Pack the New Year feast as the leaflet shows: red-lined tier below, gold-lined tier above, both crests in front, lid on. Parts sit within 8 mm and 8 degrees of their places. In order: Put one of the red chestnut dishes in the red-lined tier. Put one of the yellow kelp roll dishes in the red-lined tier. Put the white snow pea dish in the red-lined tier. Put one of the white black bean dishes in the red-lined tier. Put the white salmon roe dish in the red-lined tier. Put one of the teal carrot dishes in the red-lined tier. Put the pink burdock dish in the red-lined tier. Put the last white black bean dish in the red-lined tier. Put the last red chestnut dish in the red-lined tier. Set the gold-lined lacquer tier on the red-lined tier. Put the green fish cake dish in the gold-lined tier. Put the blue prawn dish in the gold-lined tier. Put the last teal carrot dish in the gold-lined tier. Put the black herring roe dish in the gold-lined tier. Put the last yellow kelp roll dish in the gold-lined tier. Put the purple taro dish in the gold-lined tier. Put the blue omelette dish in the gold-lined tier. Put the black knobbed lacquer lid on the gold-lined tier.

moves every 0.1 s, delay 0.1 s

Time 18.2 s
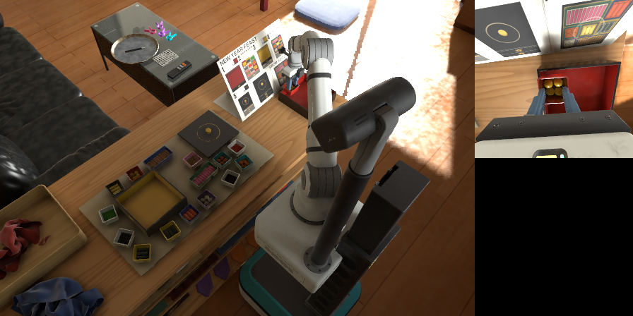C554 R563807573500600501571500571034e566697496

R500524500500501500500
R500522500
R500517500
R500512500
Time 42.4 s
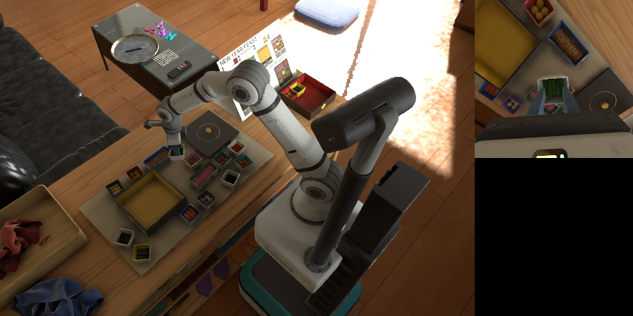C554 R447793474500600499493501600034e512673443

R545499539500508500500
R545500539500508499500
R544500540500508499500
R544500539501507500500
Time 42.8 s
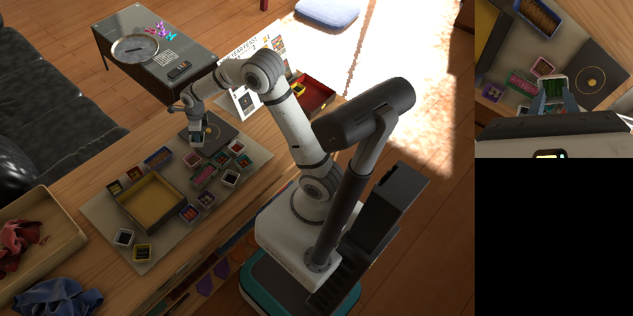C554 R464793489500600499503501600034e519671448

R545499539501508500500
R545499539500508499500
R544499539500508499500
R544500539500508500500
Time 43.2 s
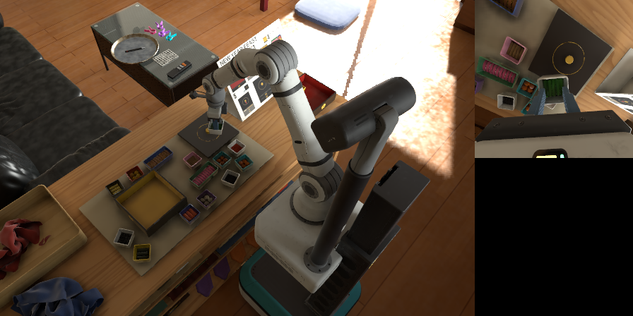C554 R482793505500600500514500599034e528670455

R545499539501508500500
R545499539501508499500
R545500539500507499500
R544500539500508500500
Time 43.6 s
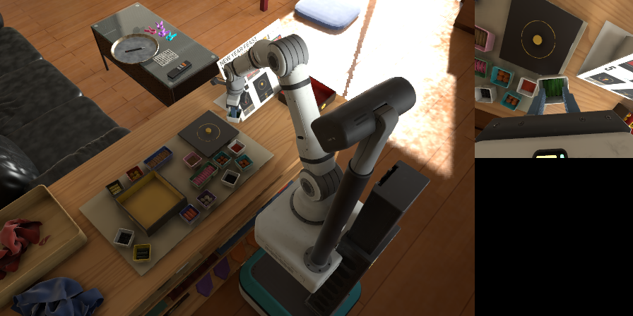C554 R501793521500600500525500597034e537670463

R545500539500508500500
R544499539501508499500
R544499539501508499500
R544499539501508500500
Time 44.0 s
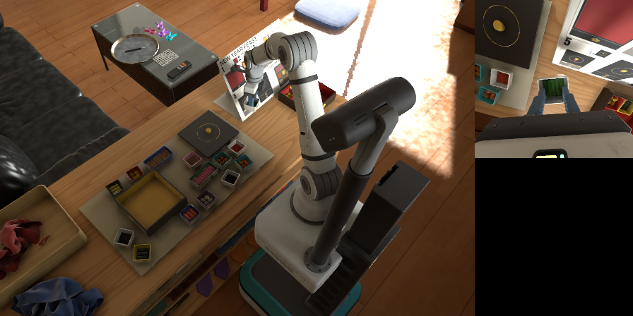C554 R519793537500600499536501593034e545673471

R545500539500508500500
R545500539500508500500
R544500539500508499500
R544499539501508499500
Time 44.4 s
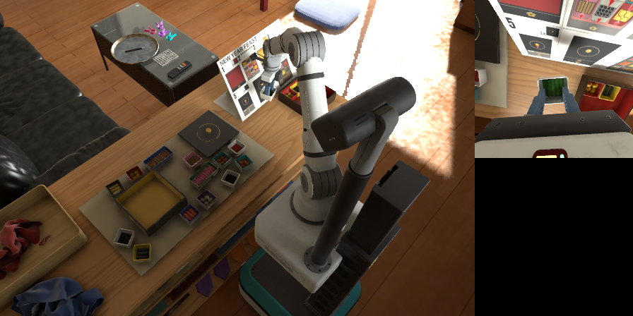C554 R537793554500600499547501589034e554679480

R545499539501508500500
R545499539500508500500
R545500539500508500500
R544501539501507500500
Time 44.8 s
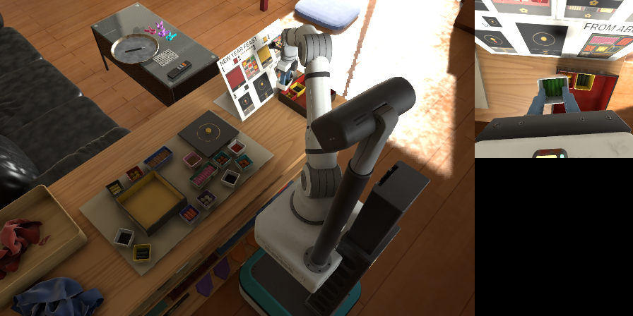C554 R556793570500600499557501582034e562688489

R544504539501507500500
R543508538500508499500
R539516534500508499500
R533522529501507500500
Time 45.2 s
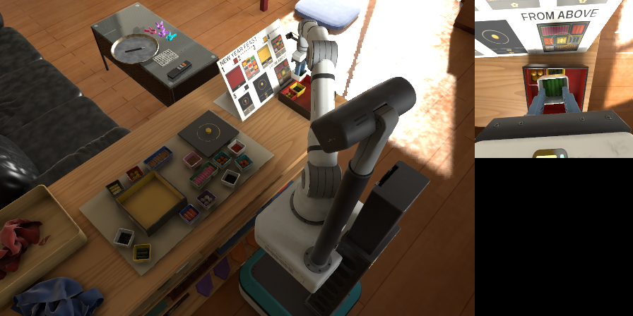C554 R574795586500600499565501576034e571702499

R521523518501505500500
R510519509
R503512503
R501506501
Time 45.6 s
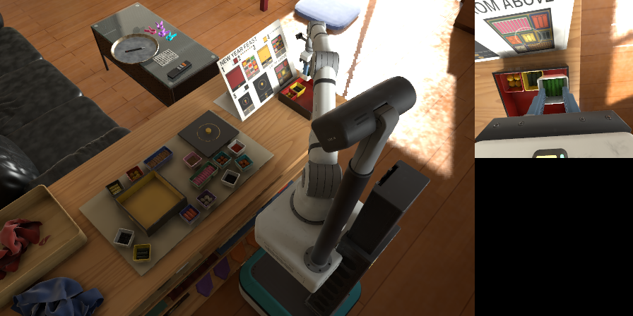C554 R584804595500600499570500571034e577718506

R500503500
hold
hold
hold
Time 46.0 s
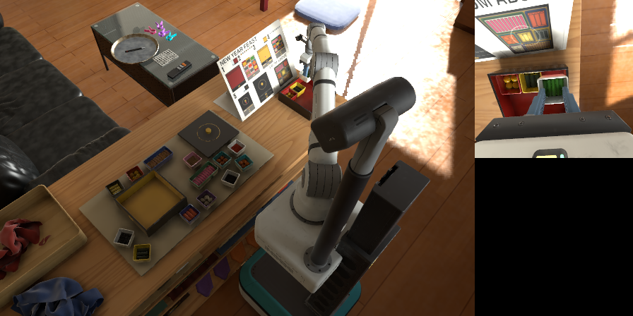C554 R584806595500600500570500571034e577718506

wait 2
R500506501
R500513501
R500522501
R500525500
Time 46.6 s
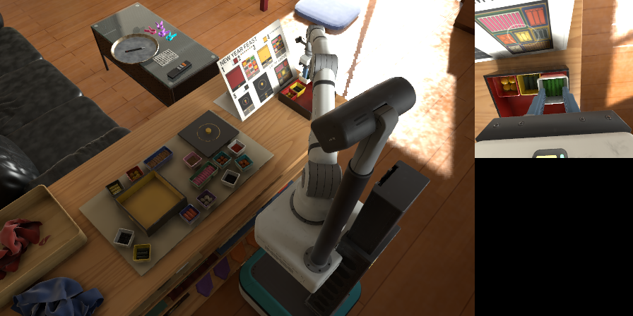C554 R584809595500600500570500571034e577720507

R500524500
R500519500
R500512500
R500507500
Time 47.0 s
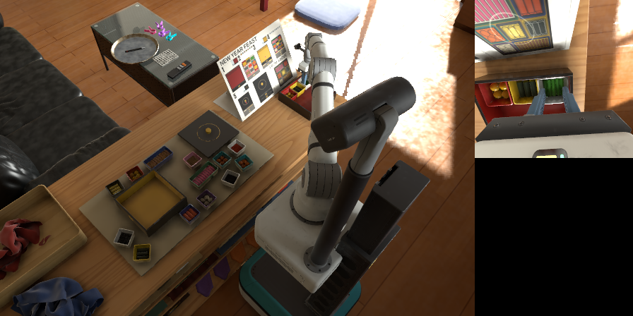C554 R584819595500600500570500571034e577726509

hold
R500501500
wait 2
R500501500500500500490
R500501500500500500490
R500501500500500500490
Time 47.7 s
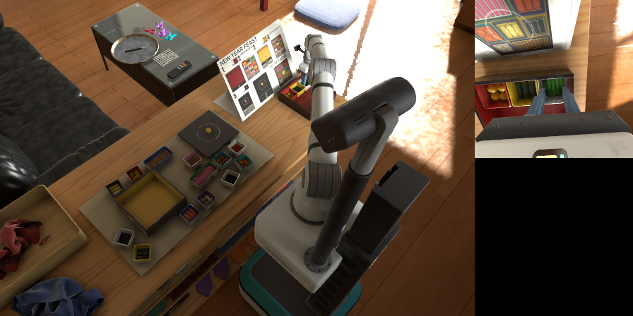C554 R584820595500600500570500571034e577726509

R500500500500500500490
R500499500500500500497
hold
R500497500
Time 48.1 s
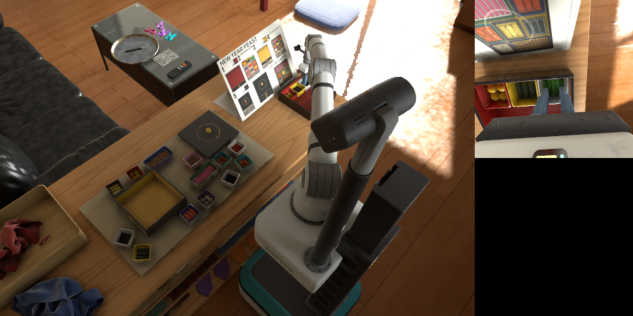C554 R584820595500600500570500571021e577726509

R500490500
R499479498
R497468495
R490469484500499500500
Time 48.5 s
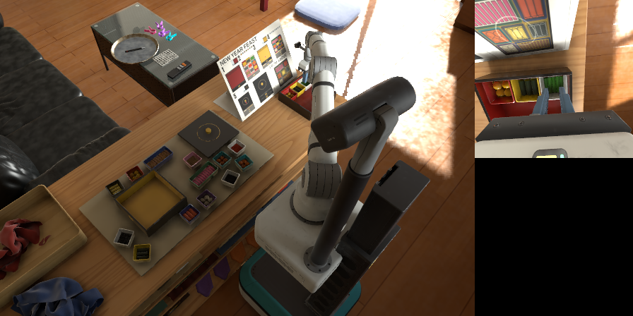C554 R584814595500600500570500571021e577724508

R480481468500497500500
R472494456500496500500
R469499452500496500500
R469500452499497500500
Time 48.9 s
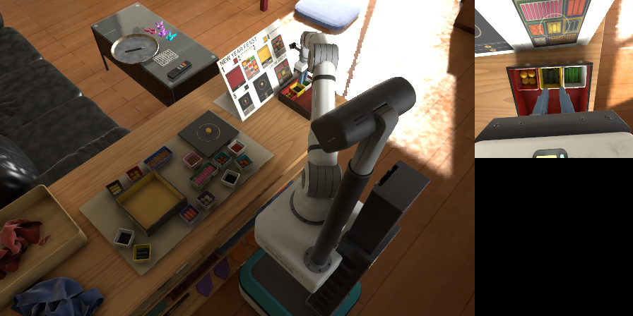C554 R575807581500600501567499574021e573705501

R469499452499497500500
R469499452499497500500
R469499452499497500500
R470500452499496500500
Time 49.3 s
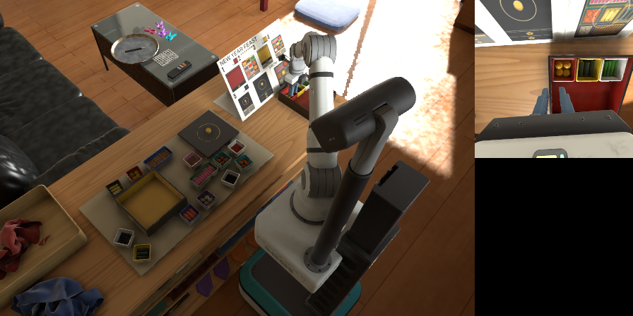C554 R562807561500600500564499577021e566689491

R470500452500496500500
R470500452500497501500
R469499452499497501500
R469500453499497500500
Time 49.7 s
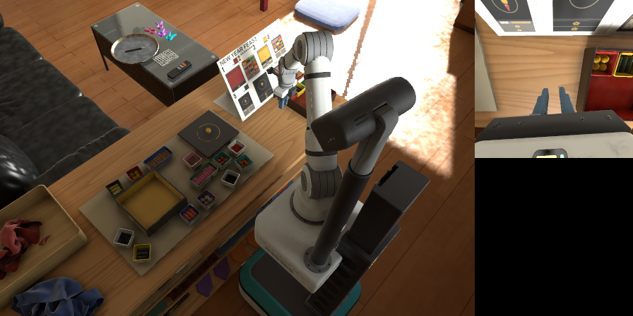C554 R550807541500600501560499580021e559679481

R469500453499496500500
R470500453500496500500
R470500453500497500500
R469500452499497501500
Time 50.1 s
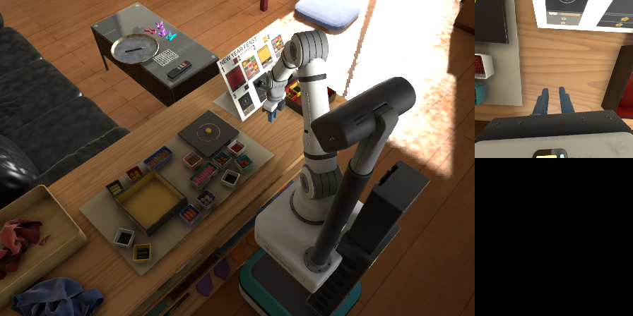C554 R537807522501600501556499583021e552672472

R469500452499496501500
R470500452500496500500
R469500452500497500500
R469500453499497501500
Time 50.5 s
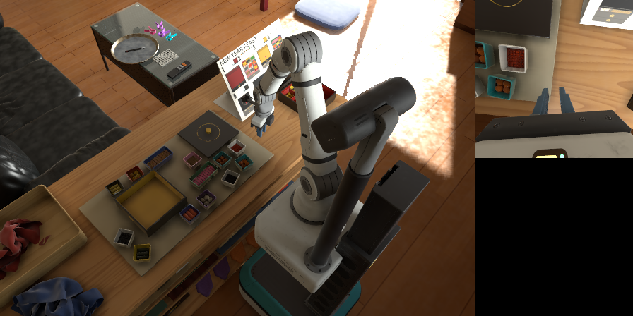C554 R523807499501600501552499586021e543666459

R469500453499497501500
R470500452499496500500
R469500452499496500500
R469500452499497501500
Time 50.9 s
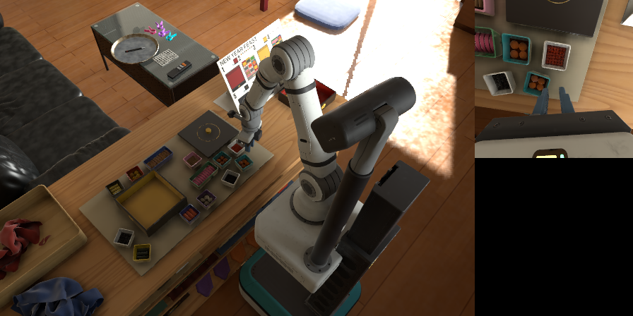C554 R512807482501600500548499588021e538664452

R469502452500497501500
R470504454500497501500
R472507458499497500500
R478510468499497500500
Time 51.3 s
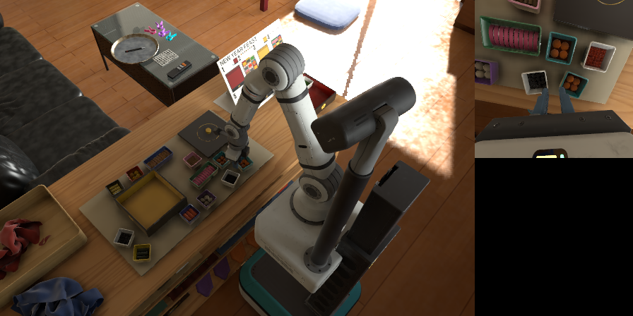C554 R498809461501600501543499590021e527664440

R485511479
R492510489
R497507495
hold
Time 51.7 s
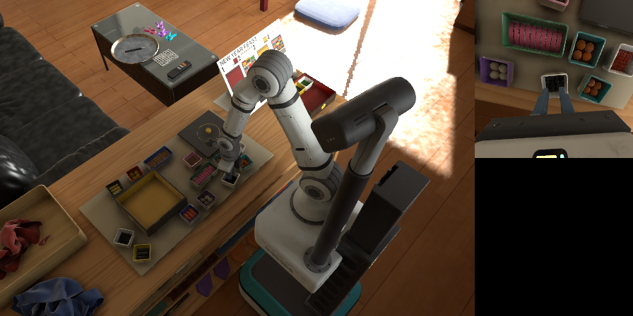C554 R494812455501600501542499591021e522666438

R500501500
hold
hold
hold
R500501500
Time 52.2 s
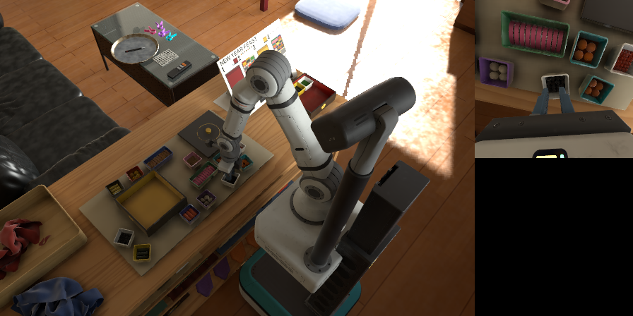C554 R494813454500600500542500591021e521666439

R501503501500500501500
R502505502
R502505503
R502505502
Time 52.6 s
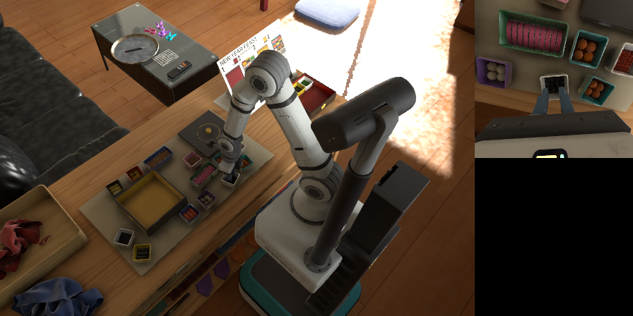C554 R495814455499600500542500591021e521667440

R501505501
R500506500
R499506500
R500506500500500500517
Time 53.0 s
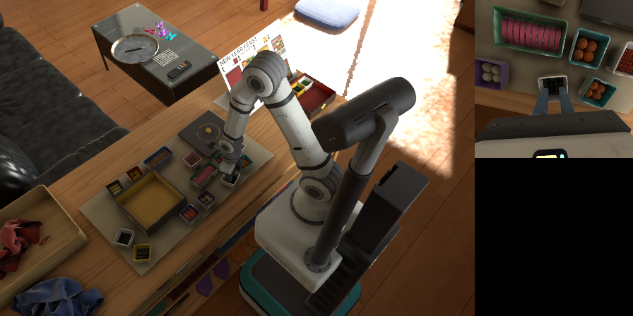C554 R495817455499600500542500591021e519668441

R501504500
R500502500
R500501500
hold
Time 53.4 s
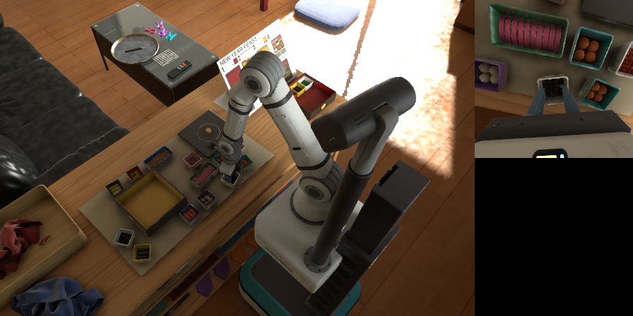C554 R495818456500600500542500591034e517670442

hold
R500494500
R501486501499500500500
R504473504
R508464511500501500500
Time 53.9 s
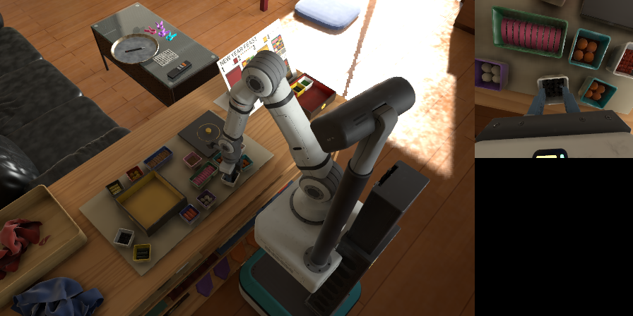C554 R495816456500600500542500591034e520668441

R518467524500503500500
R527476536500504499500
R532486544500504499500
R533491546500504499500
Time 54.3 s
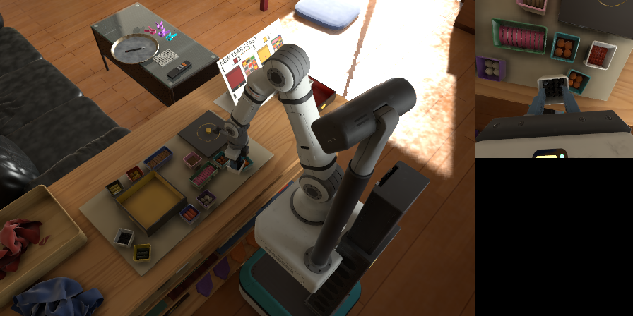C554 R502803465500600499545501589034e534661439

R534496546501504500500
R534498547501504500500
R535500547501505499500
R535500547501505499500
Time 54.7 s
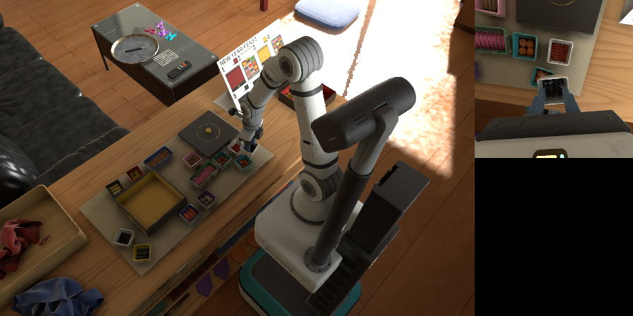C554 R515801483499600499550501587034e542660447

R534500546501504499500
R534500546500504499500
R534500547500504500500
R535500547501505500500
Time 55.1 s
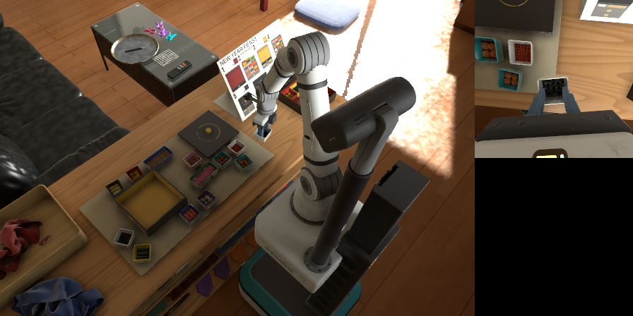C554 R529801502500600499555501583034e549663456

R535500547501505499500
R534500547501504499500
R534501547500504499500
R534500546500504500500
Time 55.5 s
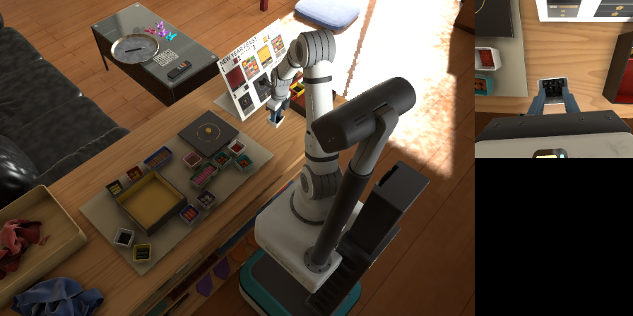C554 R543801522500600500561500580034e556668466

R534500546501504500500
R534500547501504499500
R534500547500505499500
R533500546500505500500
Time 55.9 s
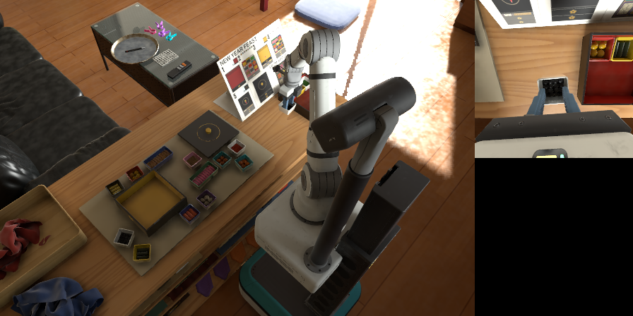C554 R557801541500600500565500576034e563674477

R531502542501504500500
R527504537501503500500
R519508526
R512510516
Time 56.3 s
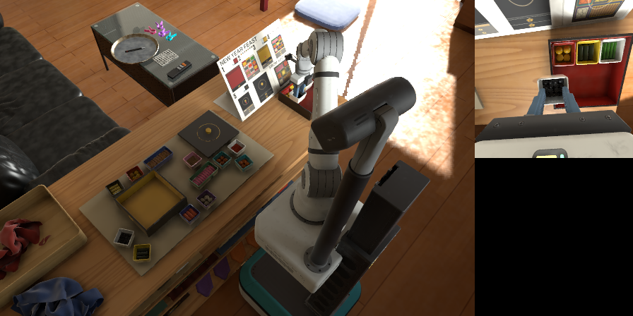C554 R571802560499600499570501572034e570686488

R505508507501501499500
R502504503
R500502500
R500501499500500500500
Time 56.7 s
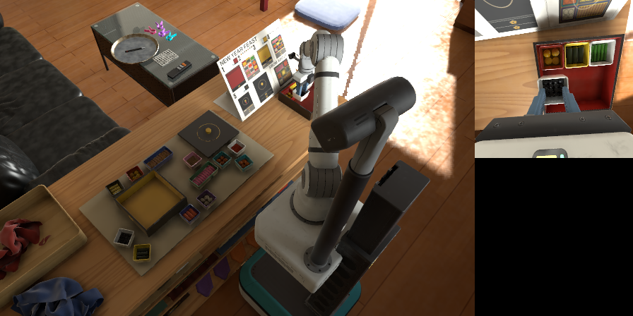C554 R573805563500600500570500571034e571688490

hold
hold
hold
R499504500
R499509500
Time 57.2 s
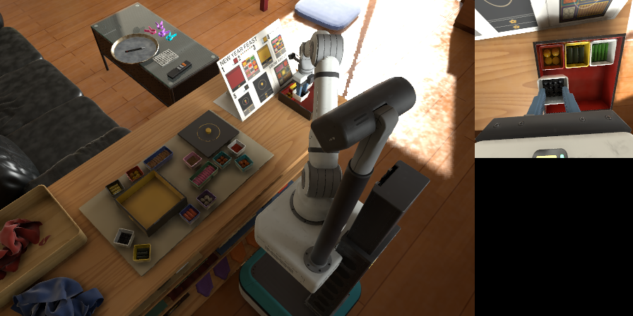C554 R573805563500600500570500571034e571688490

R499516500
R500520500500499500500
R500522500
R500521500
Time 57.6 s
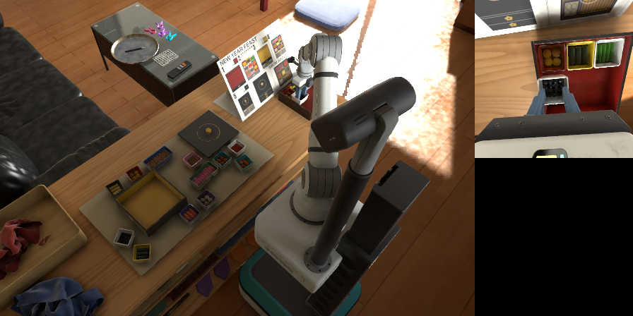C554 R573811563500600500570500571034e571691492

R500517500
R500512500
R500507500
R500504500
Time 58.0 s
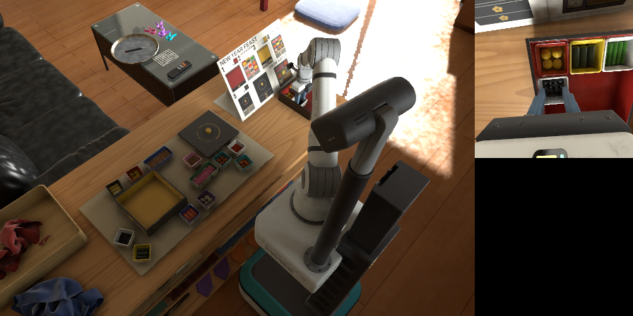C554 R573819563500600500570500572034e571696495

hold
hold
R500502500500500500490
R500502500500500500490
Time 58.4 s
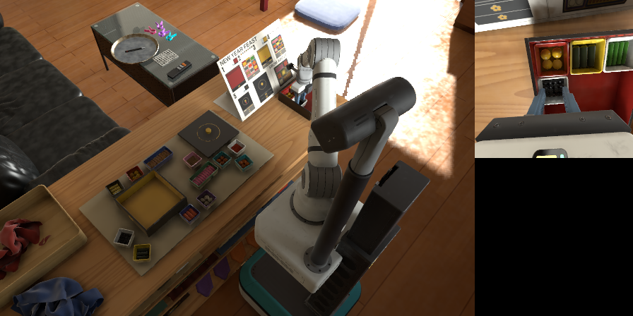C554 R573819563500600501570499572034e571696495

R500502500499500500490
R500501500499500500497
R500496500
R500489500
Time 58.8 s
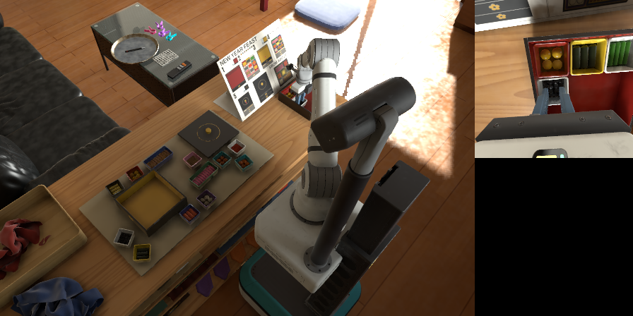C554 R573820563500600500570500572021e571696496

R499478498
R496466495
R486466487
R472479473
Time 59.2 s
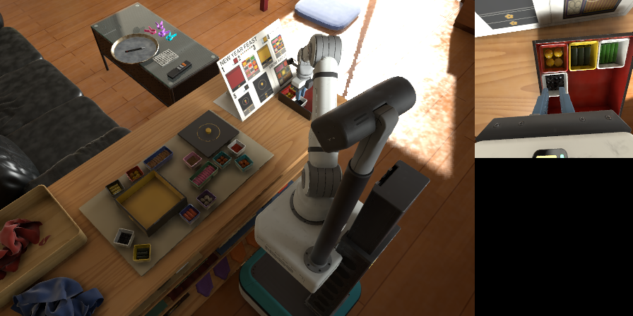C554 R571808561500600500570500572021e569688490

R461494463
R457499460
R458499460
R458498459500499501500
